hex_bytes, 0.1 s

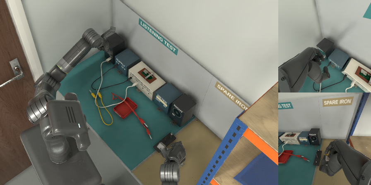R 194 1317 614, -34 77 54, 85 0 53, 10, tips 18 29 107, 18 65 108, 6 43 74, -10 40 66, -22 39 60. L -82 1299 1152, 46 88 -9, 21 -20 -96, 11, tips 18 -29 106, 18 -66 107, 7 -44 74, -10 -40 66, -21 -40 59. Base. Camera 2311, 4 82 57, 100 -5 0

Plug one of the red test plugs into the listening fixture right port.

800800800800800800E418008008008008008008008008008008008008008008008589098657B87F68B3E24800800800800800800800800800800800800800800800800800800
